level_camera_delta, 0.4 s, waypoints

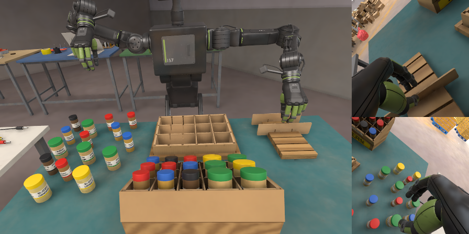R -341 198 768, 0 100 0, -4 0 -100, 44, tips 15 17 124, 23 76 126, 6 77 125, -10 40 66, -22 39 60. L 402 429 660, -1 100 0, 10 0 100, 14, tips 15 -32 124, 23 -61 126, 6 -61 125, -10 -40 66, -21 -39 60. Base. Camera 1317, -4 51 86, 100 7 0

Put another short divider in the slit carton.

R500500500t500500500i500499500m500500500r500500499l500500500 L511501499500495500500t500500500m500500500r500500500l500500500 B500500500
